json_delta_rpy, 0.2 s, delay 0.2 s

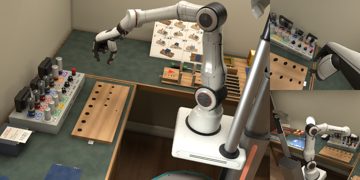R 615 -213 190, 2 0 -100, 99 -13 2, 21, tips 22 37 176, 22 96 178, 9 62 105, -14 57 94, -30 55 84. Base. Camera 232 1339 1152, 10 -81 -58, -98 -19 9

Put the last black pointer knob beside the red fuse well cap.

{"arm": {"position": {"x": -0.7, "y": -0.5, "z": 0.3}}}
